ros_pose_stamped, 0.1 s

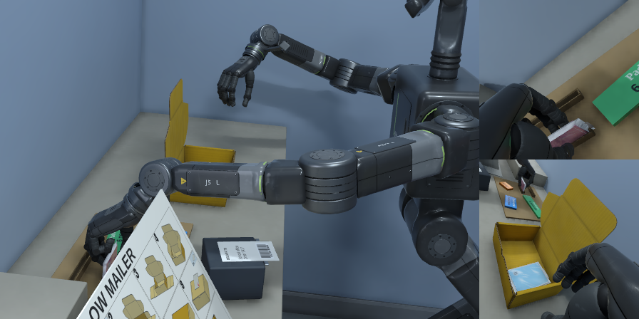R 491 -317 1023, -1 24 -97, 66 73 17, 39, tips 15 20 125, 21 74 125, 4 74 125, -12 75 121, -28 77 109. L 685 341 865, -1 -2 -100, -100 1 1, 13, tips 15 -31 124, 24 -57 126, 6 -60 125, -10 -40 66, -21 -39 59. Base. Camera 404 1346 1502, 4 -93 -37, -99 -7 8
right_pose: {position: {x: 0.4912, y: -0.3168, z: 1.0230}, orientation: {x: -0.349, y: -0.929, z: -0.111, w: 0.050}}
right_gripper: {position: 0.0393}
right_thumb: {thumb_x: 0.0149, thumb_y: 0.0197, thumb_z: 0.1245}
right_index: {index_x: 0.0209, index_y: 0.0741, index_z: 0.1253}
right_middle: {middle_x: 0.0042, middle_y: 0.0739, middle_z: 0.1250}
right_ring: {ring_x: -0.0120, ring_y: 0.0751, ring_z: 0.1212}
right_little: {little_x: -0.0277, little_y: 0.0769, little_z: 0.1092}
left_pose: {position: {x: 0.6847, y: 0.3410, z: 0.8650}, orientation: {x: 0.704, y: -0.710, z: 0.003, w: 0.009}}
left_gripper: {position: 0.0127}
left_thumb: {thumb_x: 0.0154, thumb_y: -0.0311, thumb_z: 0.1244}
left_index: {index_x: 0.0240, index_y: -0.0574, index_z: 0.1258}
left_middle: {middle_x: 0.0060, middle_y: -0.0603, middle_z: 0.1255}
left_ring: {ring_x: -0.0096, ring_y: -0.0400, ring_z: 0.0660}
left_little: {little_x: -0.0211, little_y: -0.0387, little_z: 0.0593}
base: {forward: 0.0000, left: 0.0000, turn_left: 0.000}

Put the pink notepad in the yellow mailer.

right_pose: {position: {x: 0.4913, y: -0.3168, z: 1.0230}, orientation: {x: -0.349, y: -0.929, z: -0.111, w: 0.050}}
right_gripper: {position: 0.0396}
right_thumb: {thumb_x: 0.0148, thumb_y: 0.0199, thumb_z: 0.1245}
right_index: {index_x: 0.0210, index_y: 0.0745, index_z: 0.1252}
right_middle: {middle_x: 0.0042, middle_y: 0.0743, middle_z: 0.1251}
right_ring: {ring_x: -0.0121, ring_y: 0.0758, ring_z: 0.1212}
right_little: {little_x: -0.0278, little_y: 0.0775, little_z: 0.1093}
left_pose: {position: {x: 0.6847, y: 0.3411, z: 0.8650}, orientation: {x: 0.704, y: -0.710, z: 0.003, w: 0.009}}
left_gripper: {position: 0.0045}
left_thumb: {thumb_x: 0.0154, thumb_y: -0.0356, thumb_z: 0.1244}
left_index: {index_x: 0.0240, index_y: -0.0515, index_z: 0.1258}
left_middle: {middle_x: 0.0060, middle_y: -0.0553, middle_z: 0.1255}
left_ring: {ring_x: -0.0097, ring_y: -0.0403, ring_z: 0.0654}
left_little: {little_x: -0.0208, little_y: -0.0387, little_z: 0.0593}
base: {forward: -0.0002, left: -0.0002, turn_left: 0.000}
